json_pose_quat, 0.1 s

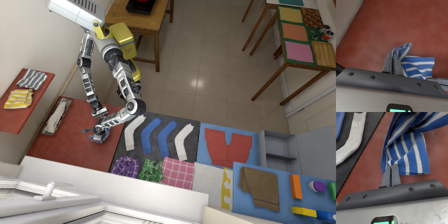R 300 304 799, 1 68 -73, 100 -7 -6, 3. L 406 421 863, 52 -5 -85, -38 -91 -18, 4. Base. Camera 144 944 1980, -23 -37 -90, -87 50 2
{"right": {"position": [0.300, 0.304, 0.799], "rotation": [0.267, -0.689, -0.627, -0.248], "gripper": 0.003}, "left": {"position": [0.406, 0.421, 0.863], "rotation": [0.034, -0.938, 0.213, -0.270], "gripper": 0.004}, "base": [0.000, 0.000, 0.000]}

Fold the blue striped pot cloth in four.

{"right": {"gripper": 0.004}, "left": {"position": [0.421, 0.426, 0.855], "rotation": [0.006, -0.952, 0.181, -0.248], "gripper": 0.005}}
